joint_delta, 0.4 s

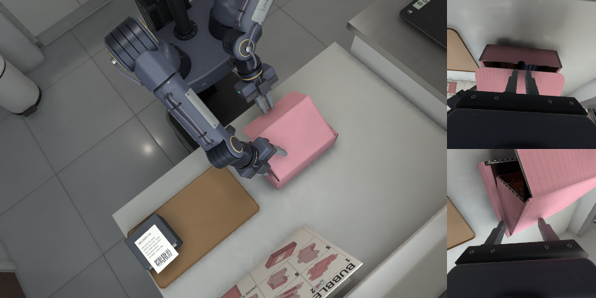R joints -14 42 -19 87 33 44 -19, 576 -101 109, 21 49 -84, 1 86 51, 71. L joints -14 38 33 111 -73 55 91, 443 -10 139, 46 0 -89, 0 100 0, 16. Torso joints 479. Base. Camera 821 -306 1051, -37 12 -92, 61 78 -14

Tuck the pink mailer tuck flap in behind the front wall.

R509509507502506494488502 L480536453526338474634500 T498
